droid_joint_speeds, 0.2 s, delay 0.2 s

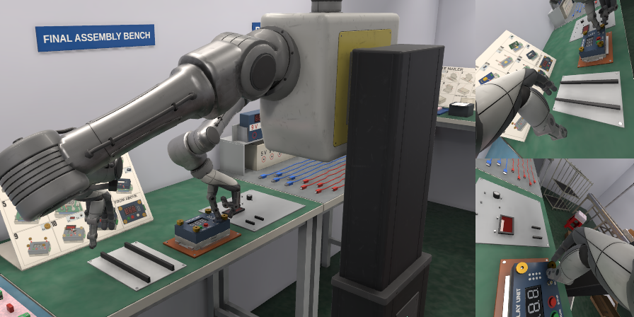R joints 72 19 -98 110 94 -94 -129, 387 -40 873, 0 0 -100, -57 -82 0, 8, tips 16 34 134, 16 68 135, 6 47 80, -11 43 71. L joints 8 73 -40 128 55 -40 2, 461 314 914, 0 0 -100, -64 77 0, 84, tips 11 -1 133, 26 -101 135, 7 -101 135, -11 -43 71. Torso joints 845. Base. Camera -497 898 1418, 64 -72 -28, -75 -66 0

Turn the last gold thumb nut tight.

[-0.32, 0.47, 0.35, 0.09, 0.15, 0.75, 1.31, 1.00, 0.001, 0.007, -0.001, 0.002, -0.008, -0.001, 0.001, 0.001, -0.007, 0.000, 0.000, -0.010, -0.01, 0.00, 0.00, -0.01, -0.01, 0.01, 0.00, 0.19, 0.000, 0.000, 0.000, 0.000, 0.000, 0.000, 0.000, 0.000, 0.000, 0.000, 0.000, 0.000, 0.004, 0.000, 0.000, 0.00]
